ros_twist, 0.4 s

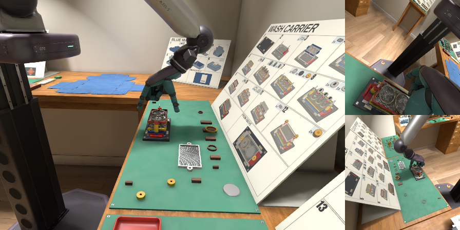R 513 5 961, -1 -2 -100, -98 -19 2, 73, tips 15 -13 123, 15 106 123, 6 44 75, -10 41 66, -22 39 59. Base. Camera 690 -547 1186, -21 89 -39, 97 24 3

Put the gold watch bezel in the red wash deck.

twist: {linear: {x: 0.014, y: 0.003, z: 0.018}, angular: {x: -0.01, y: -0.01, z: -0.12}}
gripper: {position: 0.059}
thumb: {thumb_x: 0.000, thumb_y: 0.023, thumb_z: 0.003}
index: {index_x: 0.000, index_y: -0.040, index_z: -0.001}
middle: {middle_x: 0.000, middle_y: 0.000, middle_z: 0.000}
ring: {ring_x: 0.000, ring_y: 0.000, ring_z: 0.000}
little: {little_x: 0.000, little_y: 0.000, little_z: 0.000}
cmd_vel: {linear: {x: 0.000, y: 0.000}, angular: {z: 0.000}}
